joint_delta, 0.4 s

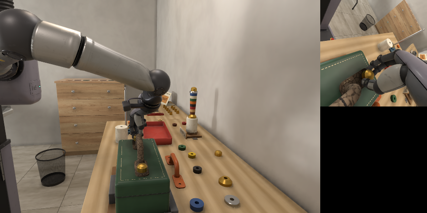R joints 110 50 50 79 147 73 78, 484 -200 944, 0 0 -100, -35 94 -1, 16, tips 13 25 104, 20 54 105, 4 54 105, -8 34 49. Torso joints 793. Base. Camera 454 -783 1168, 17 96 -21, 99 -17 2

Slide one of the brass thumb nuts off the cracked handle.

R442326531359370782030485t500519493i499490497m500491497r500501499 B500500500
